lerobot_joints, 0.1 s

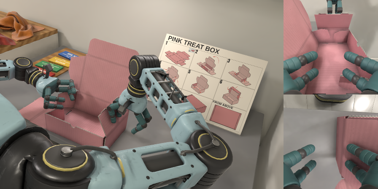R joints 74 42 -70 100 86 -93 -36, 481 -133 99, -1 16 -99, -3 99 16, 57, tips 19 -36 121, 19 37 122, -19 37 122, -19 -38 124. L joints 45 53 -58 88 140 -59 1, 492 102 87, 2 -96 -27, -100 -2 -2, 44, tips 18 30 114, 19 -30 114, -19 -31 115, -19 30 114. Torso joints 586. Base. Camera -106 -411 633, 78 32 -54, 44 -89 11
{"right_j1.pos": 74.3, "right_j2.pos": 41.7, "right_j3.pos": -70.1, "right_j4.pos": 99.6, "right_j5.pos": 85.6, "right_j6.pos": -93.4, "right_j7.pos": -36.2, "right_grip.pos": 51, "right_thumb_x.pos": 18.6, "right_thumb_y.pos": -35.9, "right_thumb_z.pos": 120.8, "right_index_x.pos": 18.6, "right_index_y.pos": 36.9, "right_index_z.pos": 122.5, "right_middle_x.pos": -18.6, "right_middle_y.pos": 36.7, "right_middle_z.pos": 122.5, "right_ring_x.pos": -18.6, "right_ring_y.pos": -38.0, "right_ring_z.pos": 123.6, "left_j1.pos": 45.2, "left_j2.pos": 52.7, "left_j3.pos": -58.1, "left_j4.pos": 88.1, "left_j5.pos": 140.1, "left_j6.pos": -58.7, "left_j7.pos": 0.7, "left_grip.pos": 39, "left_thumb_x.pos": 18.5, "left_thumb_y.pos": 30.2, "left_thumb_z.pos": 114.5, "left_index_x.pos": 18.6, "left_index_y.pos": -29.9, "left_index_z.pos": 114.3, "left_middle_x.pos": -18.6, "left_middle_y.pos": -31.0, "left_middle_z.pos": 114.6, "left_ring_x.pos": -18.6, "left_ring_y.pos": 30.4, "left_ring_z.pos": 114.0, "t1.pos": 586.3, "forward.pos": 0.0, "left.pos": 0.0, "turn_left.pos": 0.0}

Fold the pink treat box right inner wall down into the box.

{"right_j1.pos": 71.8, "right_j2.pos": 41.1, "right_j3.pos": -69.5, "right_j4.pos": 99.2, "right_j5.pos": 86.0, "right_j6.pos": -89.5, "right_j7.pos": -36.6, "right_grip.pos": 40, "right_thumb_x.pos": 18.6, "right_thumb_y.pos": -32.9, "right_thumb_z.pos": 118.8, "right_index_x.pos": 18.6, "right_index_y.pos": 33.9, "right_index_z.pos": 121.5, "right_middle_x.pos": -18.6, "right_middle_y.pos": 34.7, "right_middle_z.pos": 121.4, "right_ring_x.pos": -18.6, "right_ring_y.pos": -34.0, "right_ring_z.pos": 122.6, "left_j1.pos": 44.8, "left_j2.pos": 52.0, "left_j3.pos": -58.0, "left_j4.pos": 87.0, "left_j5.pos": 140.9, "left_j6.pos": -59.4, "left_j7.pos": 0.4, "left_grip.pos": 39, "left_thumb_x.pos": 18.8, "left_thumb_y.pos": 29.9, "left_thumb_z.pos": 114.3, "left_index_x.pos": 18.6, "left_index_y.pos": -30.1, "left_index_z.pos": 113.8, "left_middle_x.pos": -18.6, "left_middle_y.pos": -42.6, "left_middle_z.pos": 112.0, "left_ring_x.pos": -18.6, "left_ring_y.pos": 51.4, "left_ring_z.pos": 109.7, "t1.pos": 586.0, "forward.pos": 0.0, "left.pos": -0.1, "turn_left.pos": 0.0}
